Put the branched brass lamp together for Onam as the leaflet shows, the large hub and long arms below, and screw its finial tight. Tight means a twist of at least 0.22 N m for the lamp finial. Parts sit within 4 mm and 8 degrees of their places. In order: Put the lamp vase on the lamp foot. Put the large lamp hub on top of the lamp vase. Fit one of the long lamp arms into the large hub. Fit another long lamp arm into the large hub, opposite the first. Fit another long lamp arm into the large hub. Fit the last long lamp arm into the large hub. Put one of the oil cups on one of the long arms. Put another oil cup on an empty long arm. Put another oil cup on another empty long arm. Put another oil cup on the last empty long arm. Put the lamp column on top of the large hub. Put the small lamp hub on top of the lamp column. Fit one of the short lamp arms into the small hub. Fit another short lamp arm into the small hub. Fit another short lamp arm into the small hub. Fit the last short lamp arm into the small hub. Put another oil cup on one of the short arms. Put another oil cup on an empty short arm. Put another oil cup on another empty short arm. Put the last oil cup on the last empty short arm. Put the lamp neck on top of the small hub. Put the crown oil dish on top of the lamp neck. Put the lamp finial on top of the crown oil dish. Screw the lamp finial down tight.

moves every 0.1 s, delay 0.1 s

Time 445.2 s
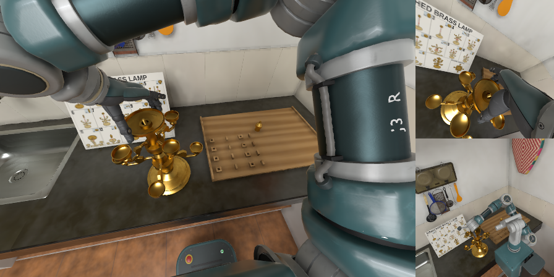C550 R454559314499600498526502597096t501501624i525634607m503613626r485613619l470624584e529496302 E490550

R499495498t502493498i499503497m500505496r501505496
R499490499499500499500t506481493i498500497m500506493r502505495
R499482499t508475490i498499498m501508491r502509493l500500499
R499475499t508479491i498496501
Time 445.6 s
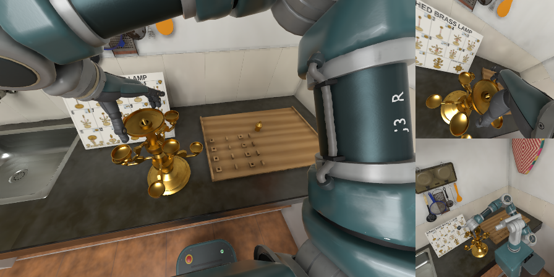C550 R454557313499600497526503597096t505489621i523635604m503619621r486618615l470624584e529496302 E490550

R500473498t506488495i498494505m501503496r501504497e503490491
R500475498t505495497i499492506
R500481499t504498499i499493506
R499487499i500494504
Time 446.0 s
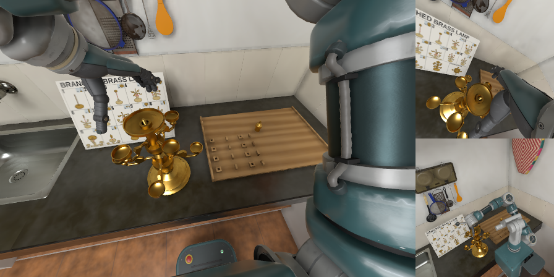C550 R454546313499600497526503597096t513472613i521628609m504623615r487623611l470623586e531493299 E490550

Ri500495504
Rt500499500
hold
hold
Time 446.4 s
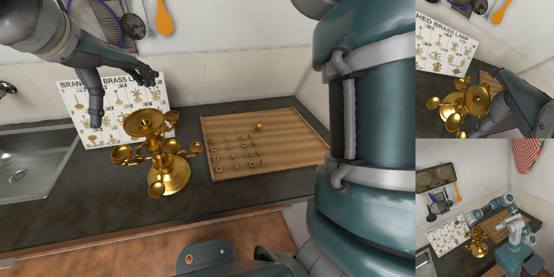C550 R454544313499600497526503597096t515471613i521622614m504623615r487623611l470623586e531492298 E490550

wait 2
Rl500501499
Rl500501500
Rl500499501
Rl501498503
Rl501497504
hold
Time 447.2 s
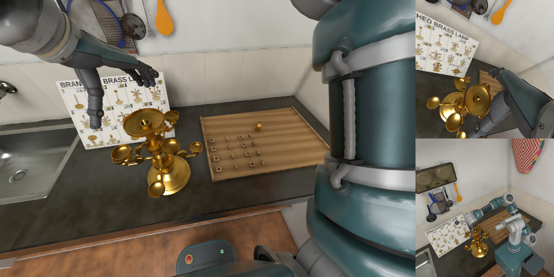C550 R454544313499600497526503597096t515471613i521622614m504623615r487623611l470622587e531492298 E490550

hold
Rt501502501i500498502m500499500r500498501
Rt501506505i501493506m501495504r499481504l500492507
Rt501512507i502489508m501489507r500436496l503461516
Rt501514508i503488508m502487509r502424470l507429499
